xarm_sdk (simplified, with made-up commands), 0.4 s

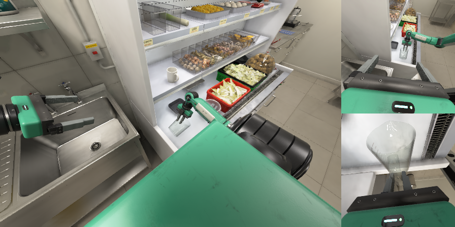R 456 -409 173, 0 45 -89, -100 -6 -3, 22. L 478 23 594, 15 -84 -52, -99 -13 -9, 110. Camera 115 -49 865, 49 -40 -77, -63 -78 0
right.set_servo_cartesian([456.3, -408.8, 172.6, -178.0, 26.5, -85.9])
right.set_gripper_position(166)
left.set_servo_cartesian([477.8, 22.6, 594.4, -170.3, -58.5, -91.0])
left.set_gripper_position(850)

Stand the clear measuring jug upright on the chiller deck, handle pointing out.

right.set_servo_cartesian([436.1, -413.6, 179.6, -168.5, 12.5, -69.4])
right.set_gripper_position(1)
left.set_servo_cartesian([477.6, 22.8, 594.5, -170.2, -58.5, -91.1])
